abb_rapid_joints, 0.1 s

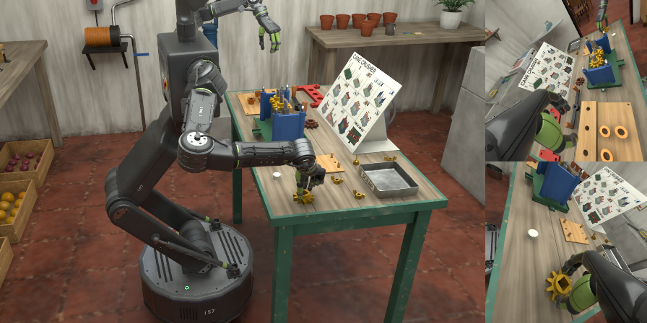R joints 120 116 -129 110 104 -61 -56, 286 -450 831, -2 1 -100, 70 71 -1, 46, tips 15 16 125, 24 77 125, 6 78 125, -10 40 66, -22 39 60. L joints 112 75 -95 95 122 -78 -40, 438 338 1060, -1 0 -100, -47 88 0, 45, tips 15 -17 124, 24 -77 125, 6 -77 125, -10 -40 66, -21 -39 60. Torso joints 379. Base. Camera -231 -1501 1615, 25 83 -50, 96 -29 0
T_ROB_R: MoveAbsJ [119.9,116.1,-128.7,109.7,104.5,-61.2,-55.6], vmax, fine, tool0;
T_ROB_R: g_MoveTo 46.2;
T_ROB_R: Set_thumb [14.8,16.2,124.5];
T_ROB_R: Set_index [24.2,77.3,125.0];
T_ROB_R: Set_middle [6.4,77.6,125.2];
T_ROB_R: Set_ring [-10.1,40.3,65.7];
T_ROB_R: Set_little [-21.6,38.7,59.7];
T_ROB_L: MoveAbsJ [112.3,74.9,-95.2,95.3,121.5,-77.7,-40.0], vmax, fine, tool0;
T_ROB_L: g_MoveTo 44.8;
T_ROB_L: Set_thumb [15.1,-17.1,124.3];
T_ROB_L: Set_index [23.6,-76.9,125.2];
T_ROB_L: Set_middle [6.1,-77.0,125.1];
T_ROB_L: Set_ring [-10.2,-40.5,66.0];
T_ROB_L: Set_little [-21.4,-39.1,59.6];
Set_torso [379.1];
Set_base [0.0,0.0,0.0];

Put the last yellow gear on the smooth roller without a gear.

T_ROB_R: MoveAbsJ [121.4,116.7,-129.6,109.8,103.7,-61.9,-55.4], vmax, fine, tool0;
T_ROB_R: g_MoveTo 44.7;
T_ROB_R: Set_thumb [14.7,18.8,124.5];
T_ROB_R: Set_index [24.2,75.2,125.0];
T_ROB_R: Set_middle [6.4,75.1,125.2];
T_ROB_R: Set_ring [-10.2,40.3,65.7];
T_ROB_R: Set_little [-21.4,38.6,59.8];
T_ROB_L: MoveAbsJ [112.3,75.0,-95.3,95.3,121.5,-77.6,-40.1], vmax, fine, tool0;
T_ROB_L: g_MoveTo 45.3;
T_ROB_L: Set_thumb [15.2,-17.6,124.2];
T_ROB_L: Set_index [23.5,-77.0,125.2];
T_ROB_L: Set_middle [6.1,-77.2,125.1];
T_ROB_L: Set_ring [-9.8,-40.5,66.0];
T_ROB_L: Set_little [-20.6,-38.6,59.7];
Set_torso [380.0];
Set_base [0.0,-0.1,0.0];
